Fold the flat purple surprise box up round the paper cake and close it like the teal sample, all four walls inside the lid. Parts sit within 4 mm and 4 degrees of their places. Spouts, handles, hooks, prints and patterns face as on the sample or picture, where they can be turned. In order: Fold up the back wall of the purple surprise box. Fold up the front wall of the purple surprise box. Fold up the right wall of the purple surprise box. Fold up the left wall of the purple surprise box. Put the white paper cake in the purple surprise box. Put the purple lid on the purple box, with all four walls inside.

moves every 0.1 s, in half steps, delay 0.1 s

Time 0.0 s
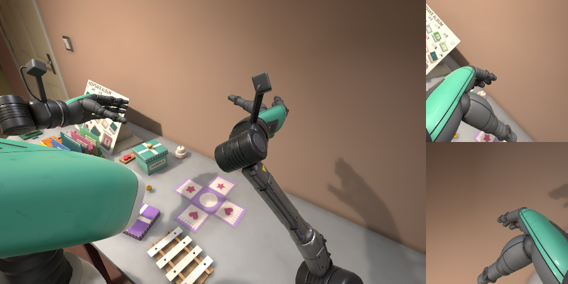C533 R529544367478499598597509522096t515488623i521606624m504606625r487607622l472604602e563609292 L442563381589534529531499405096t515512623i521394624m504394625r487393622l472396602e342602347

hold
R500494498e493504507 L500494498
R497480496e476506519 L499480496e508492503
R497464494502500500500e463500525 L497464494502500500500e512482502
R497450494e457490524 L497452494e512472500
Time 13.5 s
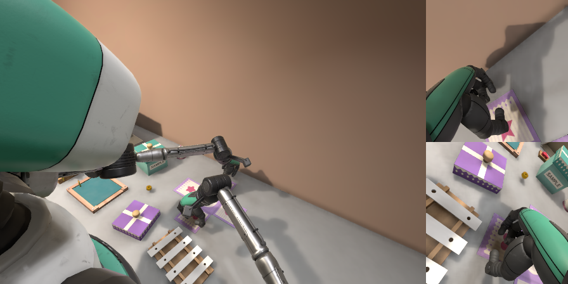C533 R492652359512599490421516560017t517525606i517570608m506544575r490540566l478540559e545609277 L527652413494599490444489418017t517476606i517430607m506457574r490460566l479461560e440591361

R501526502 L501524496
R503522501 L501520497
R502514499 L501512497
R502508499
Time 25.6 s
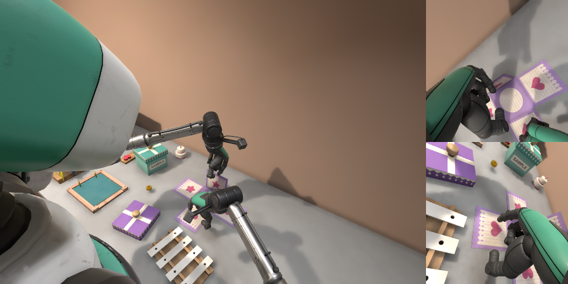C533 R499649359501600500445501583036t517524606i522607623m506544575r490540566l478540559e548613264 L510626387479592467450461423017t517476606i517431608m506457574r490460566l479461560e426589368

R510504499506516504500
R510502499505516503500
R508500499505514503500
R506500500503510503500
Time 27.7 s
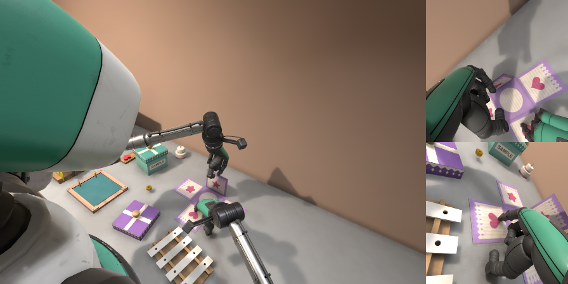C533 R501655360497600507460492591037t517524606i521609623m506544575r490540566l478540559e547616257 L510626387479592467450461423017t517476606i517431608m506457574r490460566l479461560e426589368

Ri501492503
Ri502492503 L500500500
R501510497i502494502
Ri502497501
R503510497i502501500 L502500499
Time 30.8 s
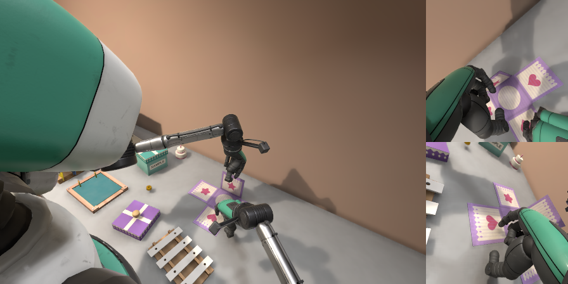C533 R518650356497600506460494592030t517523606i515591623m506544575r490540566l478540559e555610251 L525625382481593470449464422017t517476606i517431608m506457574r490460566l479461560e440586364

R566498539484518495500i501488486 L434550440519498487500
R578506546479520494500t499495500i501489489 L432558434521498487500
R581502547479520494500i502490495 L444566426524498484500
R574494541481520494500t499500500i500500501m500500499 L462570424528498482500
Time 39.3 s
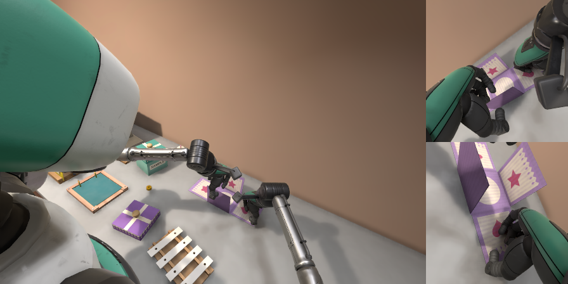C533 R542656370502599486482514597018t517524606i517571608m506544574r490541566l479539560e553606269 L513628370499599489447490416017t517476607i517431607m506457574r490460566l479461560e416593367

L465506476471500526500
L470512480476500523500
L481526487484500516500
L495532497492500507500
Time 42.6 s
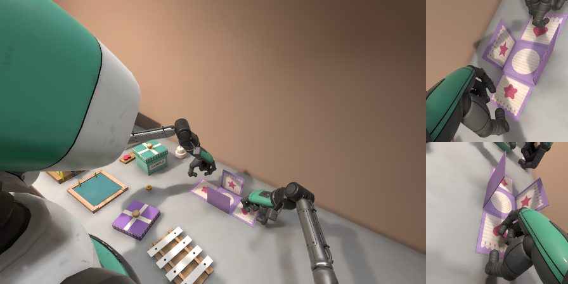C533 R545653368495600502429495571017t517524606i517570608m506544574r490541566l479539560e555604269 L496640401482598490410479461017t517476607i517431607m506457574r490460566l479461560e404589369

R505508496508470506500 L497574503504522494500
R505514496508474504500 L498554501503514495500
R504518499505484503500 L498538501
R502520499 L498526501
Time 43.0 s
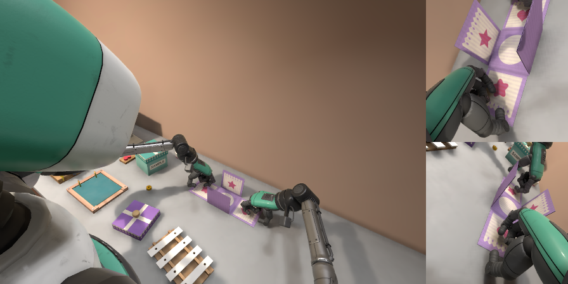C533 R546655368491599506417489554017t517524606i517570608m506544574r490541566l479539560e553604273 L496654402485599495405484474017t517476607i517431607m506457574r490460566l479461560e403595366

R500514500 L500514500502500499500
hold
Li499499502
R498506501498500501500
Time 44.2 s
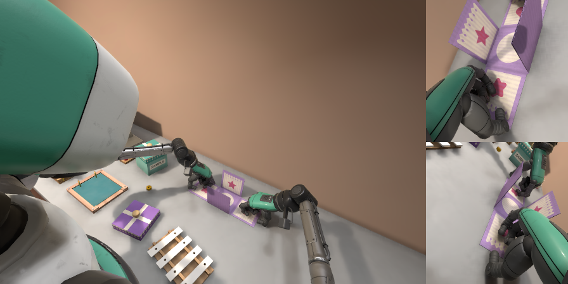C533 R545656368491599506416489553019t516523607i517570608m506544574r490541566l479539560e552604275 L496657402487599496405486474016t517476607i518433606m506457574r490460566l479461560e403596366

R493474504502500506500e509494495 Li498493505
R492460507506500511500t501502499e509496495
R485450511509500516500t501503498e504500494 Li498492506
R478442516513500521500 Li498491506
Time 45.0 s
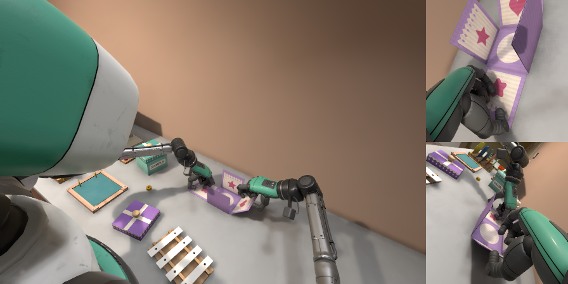C533 R537637372471594519420465549018t517524605i517570608m506544574r490541566l479539560e553603274 L496656402487599497405487474016t517476607i517433607m506457574r490460566l479461560e403596366

R432478543519500532500
R431494546519502532500 Li498489505
R438514541515502527500t500499501 Li498488505
R449530536511500522500t500498501 L497516499
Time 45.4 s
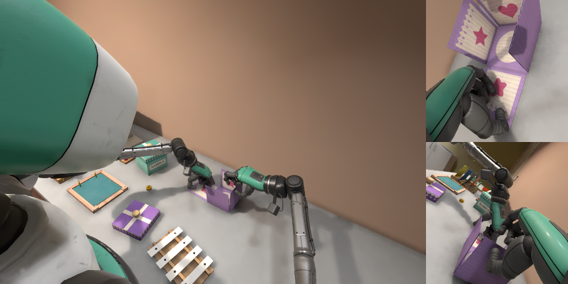C533 R522632382451582531431442543015t517527605i517570608m506544574r490541566l479539560e546608278 L496656402487599496404487474016t517476607i517432607m506457574r490460566l479461560e403596366

R466552524508500512500
R480566515t500498501 Li498488506
R492566507
R499554503
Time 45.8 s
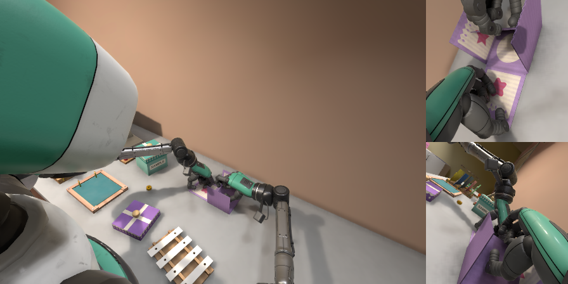C533 R515643386445576534435435540016t517525606i517570608m506544574r490541566l479539560e538610283 L496656402487599496404487474017t517476607i517432607m506457574r490460566l479461560e403596366

R503538501 L498516501i498487505
R503524503t500499500
Li497487505
Rt499498500
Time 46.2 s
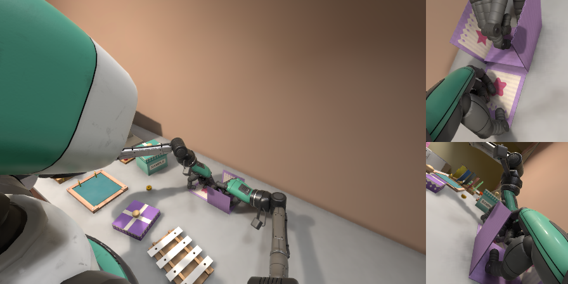C533 R515649386445576534435435540016t518526606i517570608m506544574r490541566l479539560e536610286 L496656402487599496404487474017t517476607i517431608m506457574r490460566l479461560e403596366

hold
hold
Rt499497501
Rt498497501
Rt498496501
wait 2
Rt498496501 Li498487504
R503498503498500501500
R503486503497500499500
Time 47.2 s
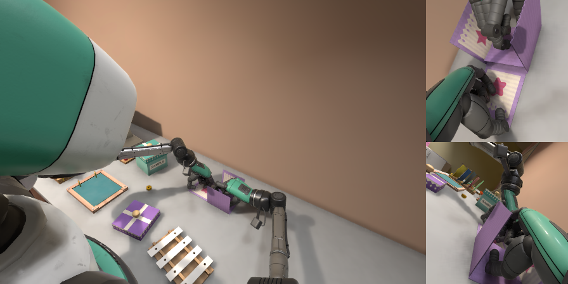C533 R515649386446577534435436540017t517525606i517570608m506544574r490541566l479539560e536610286 L496656402487599497404487474017t517476607i517431608m506457574r490460566l479461560e403596366

R503462503497500497500e520500483
R503440501496500495500e527496481
R504426501494500489500t501502499e532488483
R510426499488500483500e536480488
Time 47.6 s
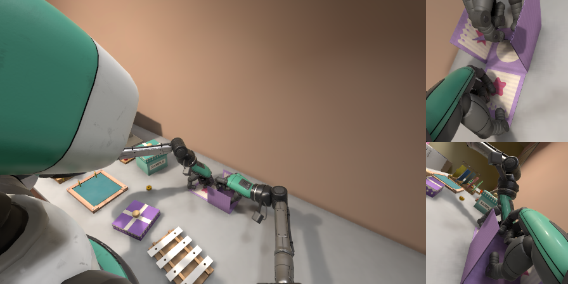C533 R515642386448579533433439542020t516521607i517570608m506544574r490541566l479539560e539610283 L496656402487599496404487474017t517476607i517430608m506457574r490460566l479461560e403596366

R515438495484500478500t501503499 L500514500
R516450492484500476500 L500512500i498489504
R515464495487498479500 L500510500
R511476496489498487500
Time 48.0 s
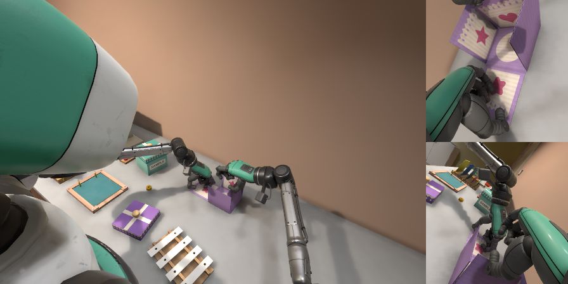C533 R518629384461589525425454547018t517524606i517570608m506544574r490541566l479539560e547605281 L496656402487599496404486474018t517476607i517429608m506457574r490460566l479461560e403596366

R506490498494500494500 L498510501i498491504
Li498492504
R503502501 Li498493503
L500510500
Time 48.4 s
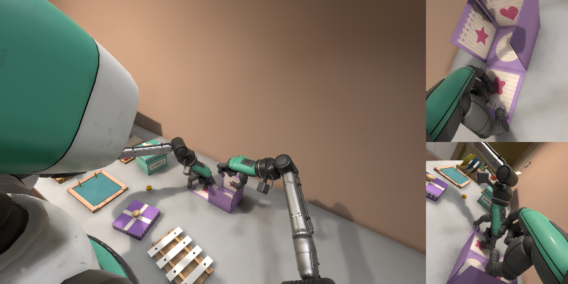C533 R520626383467592521422461549017t517524606i517570608m506544574r490541566l479539560e549602282 L496656402487599496404486474019t517476607i516428609m506457574r490460566l479461560e403596366

Li499494503
hold
R501502504 Li499495503
hold
Li499496502
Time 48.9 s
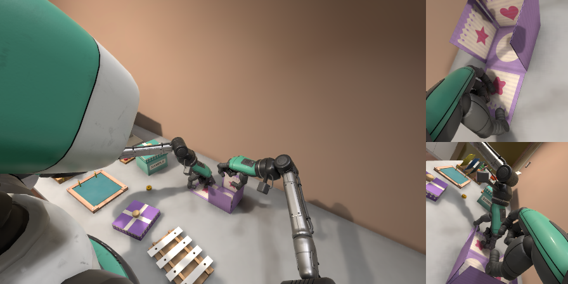C533 R520626383467592521422461549017t517524606i517570608m506544574r490541566l479539560e549602282 L496656402486599496405486474018t517476607i517428609m506457574r490460566l479461560e403596366

hold
Li499496502
hold
R501498502499502498500 L497504499i499497502
R503490503497506497500 L497494499
R506486506492512494500 L497486499498506501500
R511492509485522492500 L496482501499518496500i500499501e494486506
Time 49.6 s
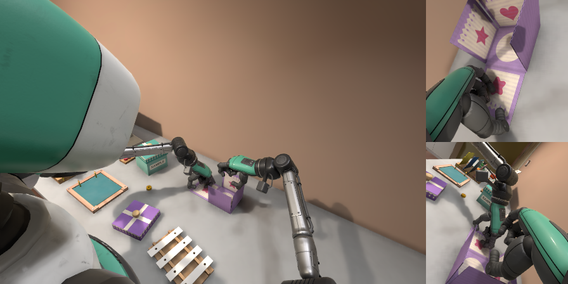C533 R520625384468593520423462551017t517524606i517570608m506544574r490541566l479539560e549602282 L496655402486599496405485474019t517476607i516428609m506457574r490460566l479461560e403596366

R514502510482528489500 L494484502499528492500i501503498
R514506510480532485500 L494490502498532488500i501504498
R514506510480532485500 L494496500496534489500i501504498
R514506512481532487500 L494500502496534489500i500502499
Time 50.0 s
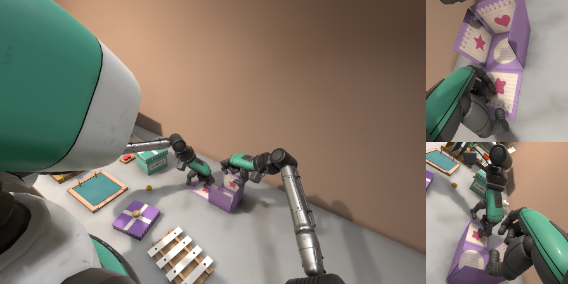C533 R523625385479597514431475568017t517525606i517570608m506544574r490541566l479539560e551599282 L495653402490599498401490491018t517476607i517429609m506457574r490460566l479461560e401594367

R514508512479532488500 L494502500496534489500
R514508512479530486500 L494502502498534488500
R514508512480530485500 L494502502498534488500
R514506512480532485500 L494502502498534488500
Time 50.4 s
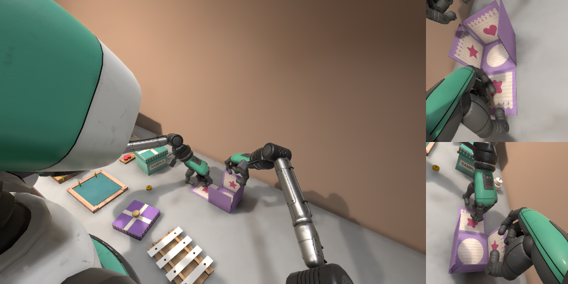C533 R527627387490599503447492585017t517525606i517570608m506544574r490541566l479539560e552596284 L494653403498600497401498515017t517476607i517431608m506457574r490460566l479461560e402595366

R516508511481532487500 L494502502499534490500
R514508512481532487500 L496502501499536490500
R516510511481530487500 L494506502499534490500
R512514511481526487500 L494510502497530490500
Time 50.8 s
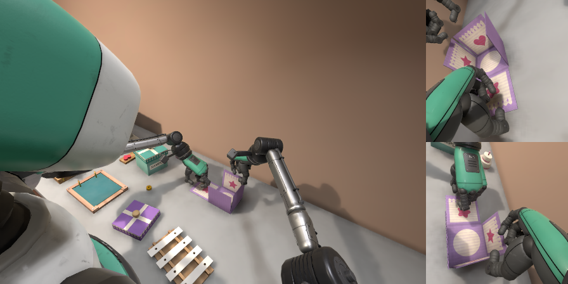C533 R531629390499600491468509594017t517525606i517570608m506544574r490541566l479539560e550592289 L493653403505600496408506539017t517476607i517431608m506457574r490460566l479461560e406596366

R511520507486520490500 L494516502498522492500
R504524505 L497520499499512496500
R500522500 L499518498
R499512498500500500500
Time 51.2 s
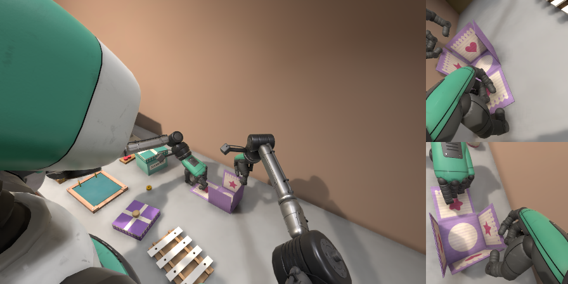C533 R533632391503598481483519597017t517525606i517570608m506544574r490541566l479539560e547590294 L493656403510599494416512553017t517476607i517431608m506457574r490460566l479461560e411597366

hold
hold
R501512497i499502502 L504504501
R501514496 L508504498
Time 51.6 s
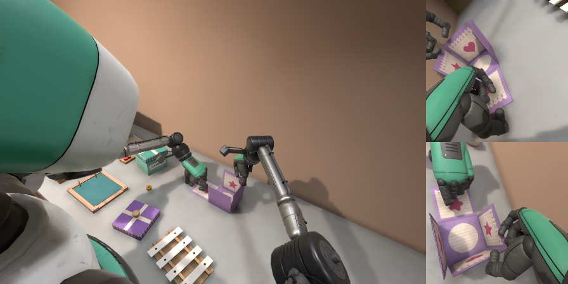C533 R533633391503598482483518597016t517525606i517568606m506544574r490541566l479539560e547590294 L493657403510599494416511553017t517476606i517431608m506457574r490460566l479461560e412597365

R501514496i499503503 L511504496t500499501
L511502494
L509496495
Ri499504504 L509488495
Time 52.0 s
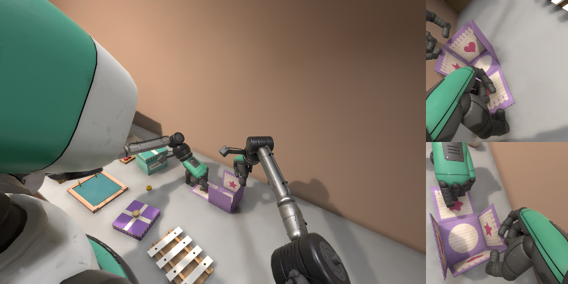C533 R533633391503598483483518597016t517525606i517567606m506544574r490541566l479539560e547590293 L494657403509599494416511553018t517477607i517431608m506457574r490460566l479461560e412597365

Ri499505504 L510474497497500497500t499497499
L511460496496500493500
R499516496i498506504 L515454495495500491500t498495498
Ri498507504 L520452491494500489500t498495498
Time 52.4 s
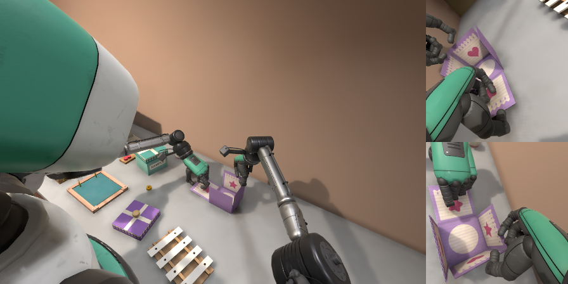C533 R533633391503598483484518597016t517525606i517567607m506544574r490541566l479539560e547591293 L495652402511599493416514553019t518478608i517431608m506457574r490460566l479461560e411596366

L522456491492500490500t499499499e494490506
L522460489492500490500t500501500
Ri498507504 L520468489
L516476492496500495500t501501500
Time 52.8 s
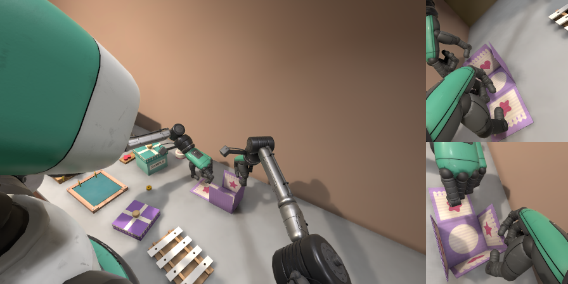C533 R533633391503599483484517597016t517525606i517568607m506544574r490541566l479539560e548591293 L499643399519598488418522552016t516474606i517431608m506457574r490460566l479461560e410595367

Ri498508503 L497482505496500493500
L477490518492500490500
Ri499507503 L457522529
L452556533
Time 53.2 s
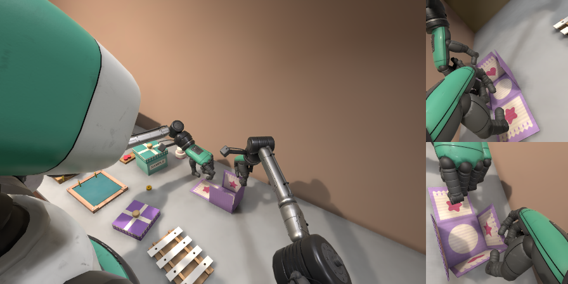C533 R533633391503599483484517597017t517525606i517570608m506544574r490541566l479539560e548591293 L499638399524596485419528552016t517475606i517431608m506457574r490460566l479461560e409595367

L469574521
L492572507
L503552501
L503528501
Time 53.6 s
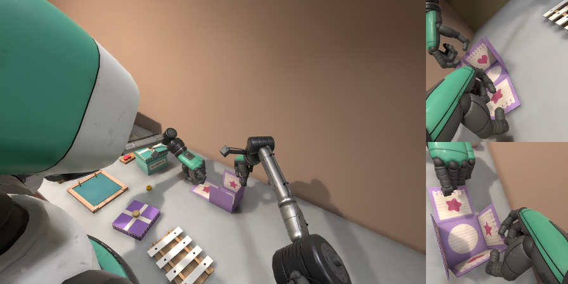C533 R533633391503599483484517597017t517525606i517570608m506544574r490541566l479539560e548591293 L493651403525596484419529551016t517475606i517431608m506457574r490460566l479461560e410598365

Ri499505503
hold
hold
L501502502
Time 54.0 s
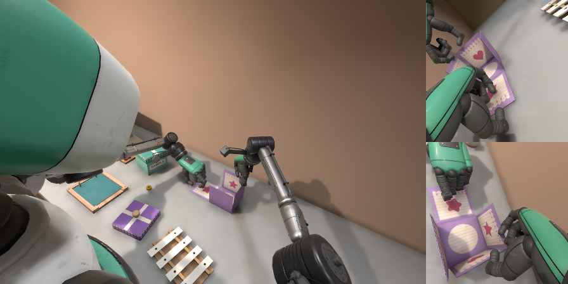C533 R533633391503599483484517597017t517525606i517570608m506544574r490541566l479539560e548591293 L493654403525596485419529551016t517475606i517431608m506457574r490460566l479461560e412599364

Ri499505503 L501500502
L501494502504498505500
L498488501508498512500
L499486498511496522500
Ri499505503 L500490500514494523500
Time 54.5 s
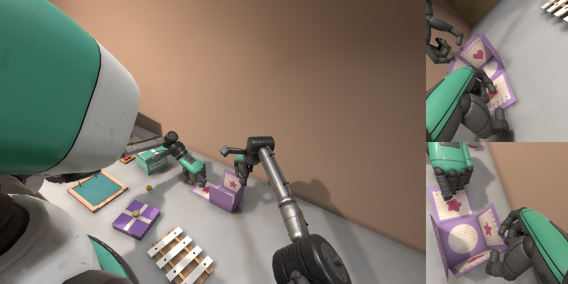C533 R533633391503599483484517597017t517525606i517570608m506544574r490541566l479539560e548591293 L493653403521597487418524551016t517475606i517431608m506457574r490460566l479461560e410598365

L502506499509496516500
L502522499
L506530498
L504526501
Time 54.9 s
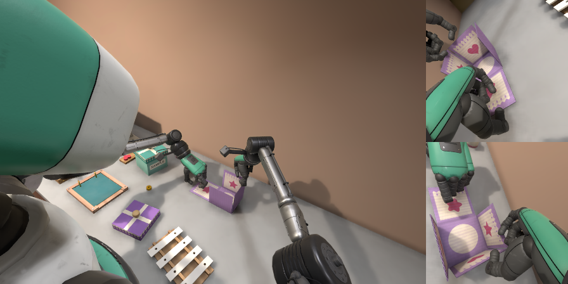C533 R533633391503599483484517597017t517525606i517570608m506544574r490541566l479539560e548591293 L492654403510599494414512550016t517475606i517431608m506457574r490460566l479461560e409597366

Ri499505503 L503514501
hold
hold
Ri499504503 Lt500501501
R497516497
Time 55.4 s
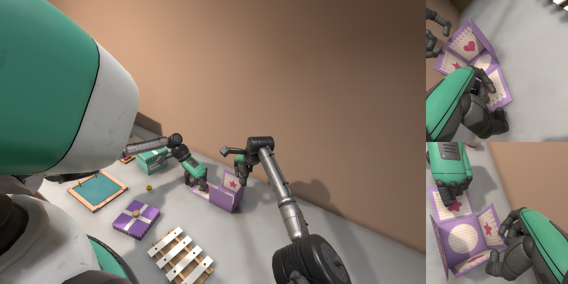C533 R533633391503599483484517597017t517525606i517570608m506544574r490541566l479539560e548591293 L493657402510599494414512550016t517475606i517431608m506457574r490460566l479461560e410598365

R499508496
R499500498i499505503
R504494501496496499500 L501504502
R508494504
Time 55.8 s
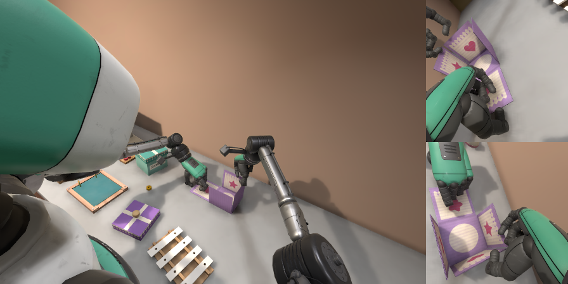C533 R533632391503598482483518597018t517525606i516572610m506544574r490541566l479539560e548591293 L493657402510599494414512550016t517475606i517431608m506457574r490460566l479461560e410598365

R508502504498496501500i500501500 Lt499501502
R503510501i501497498
R500510500i501496497
R500506500
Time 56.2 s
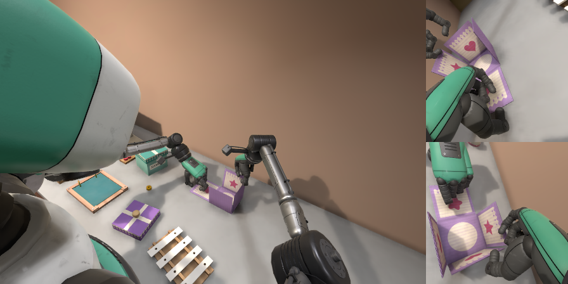C533 R534632391503598481481519596018t517525606i516572609m506544574r490541566l479539560e547590294 L493657403510599494414511550016t517475606i517431608m506457574r490460566l479461560e410598365

Ri500497498 Lt499502501
Ri500498499
R502502499
R502494499i500499500 Lt498502501
R503486501
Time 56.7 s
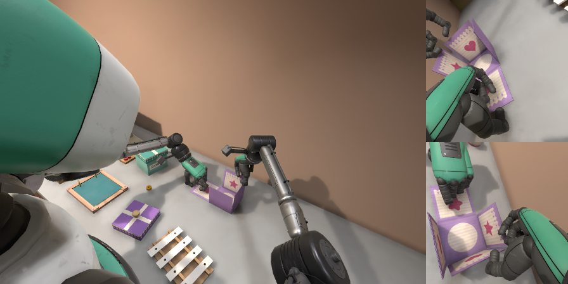C533 R534633391503598481481519596017t517525606i517569607m506544574r490541566l479539560e547590294 L493657402510599494414511550016t517475606i517431608m506457574r490460566l479461560e410598365

R504490507
R506502513i500501501
R506512511
R502514506 Lt499502502
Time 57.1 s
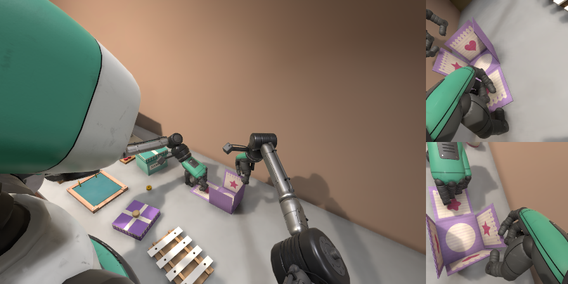C533 R535631392503598481481519596017t517525606i517569607m506544574r490541566l479539560e547589295 L493657402510599494414511550017t517475606i517431608m506457574r490460566l479461560e410598365

hold
hold
hold
R500506500
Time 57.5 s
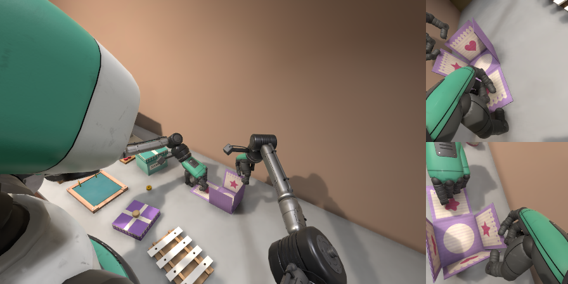C533 R535633393503598481481519596017t517525606i517569607m506544574r490541566l479539560e546589296 L493657402510599494414511550017t517476607i517431608m506457574r490460566l479461560e410598365

R499506498 L502506499500502500500
R494510489e509502489 L506504498
R487514481 L510504499500504500500t499502501
R491514484 L513504496
Ri499503502 L513504494
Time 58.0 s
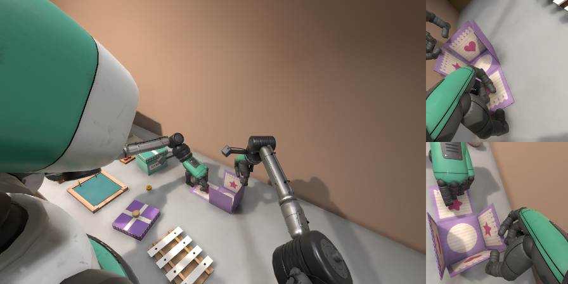C533 R533633391504598482481518597016t517525606i517567606m506544574r490541566l479539560e548589294 L494657402509599495415511552018t516477607i517431608m506457574r490460566l479461560e411597365

R501514497i499504503 L511498494
L510488497t500499499e497492505
Ri498505504 L510474497497500497500t500498499
Ri498506504 L511460496496500493500t499496498
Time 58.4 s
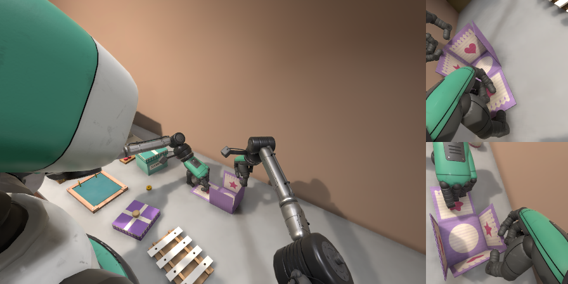C533 R533633391503598483481518597015t517525606i518567606m506544574r490541566l479539560e548590293 L495655401509599494415511552020t517479608i517431608m506457574r490460566l479461560e411597365

Ri498507504 L515454493494500489500t499496498
L520452491492502488500t498495497
Ri498507504 L522456491492502490500t499496498
Ri498507504 L522458491492500490500t500499500
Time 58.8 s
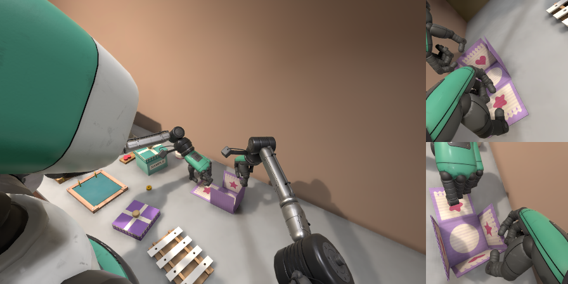C533 R534633391503598483481518597016t517525606i517568607m506544574r490541566l479539560e548590293 L498646399516598490417519552017t516475606i517431608m506457574r490460566l479461560e410596366

L522468489t501501501
L516476491496500495500
Ri498507504 L497480503496500493500
L475490519492500490500
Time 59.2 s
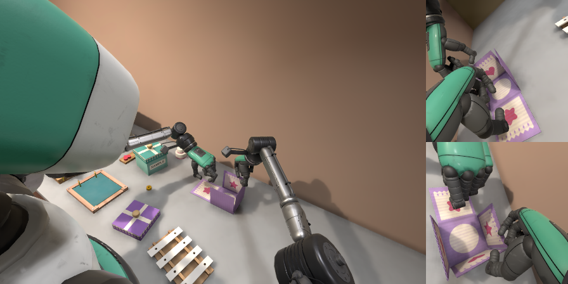C533 R534633391503598483481517597016t517525606i517569607m506544574r490541566l479539560e548590293 L502639397521597487418525551017t517476607i517431608m506457574r490460566l479461560e410595366

L456522531
L452556533
L469574521
L492572507
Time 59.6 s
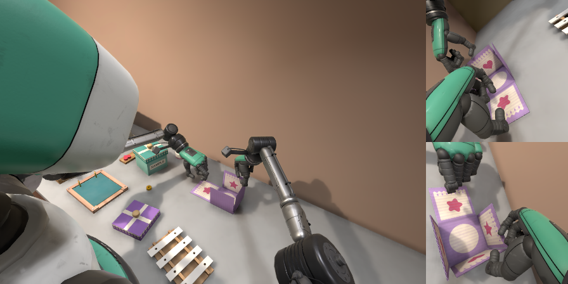C533 R534632391503599483481517597017t517525606i517569608m506544574r490541566l479539560e548590293 L493645402525596485419529550017t517476607i517431608m506457574r490460566l479461560e408597366

Ri499507503 L502552499500500500500
L502528499
L501510502
hold
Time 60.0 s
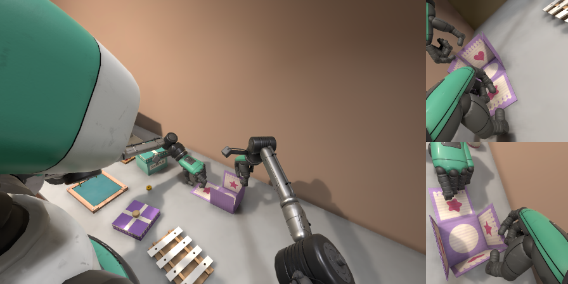C533 R534632391503599483481517597017t517525606i517570608m506544574r490541566l479539560e548590293 L493654402525596484419529550017t517476607i517431608m506457574r490460566l479461560e411599364

Ri499506502
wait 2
Ri499505503
hold
L501500504
hold
Ri499505503 L501500502
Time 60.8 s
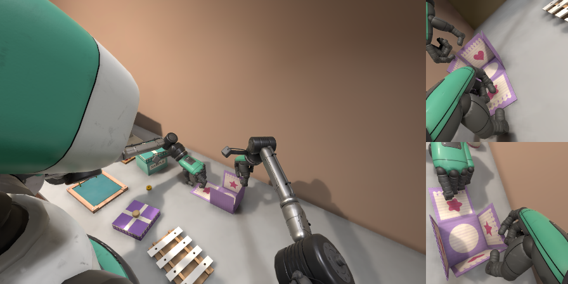C533 R534633391503599483481517597017t517525606i517570607m506544574r490541566l479539560e548590293 L493654403525596485419529550017t517476607i517431608m506457574r490460566l479461560e411599364

hold
Ri499504503
L499498503501500504500e491492505
L498492501506498511500e482488508
L496486501509494516500
R499516496 L495488497513492521500
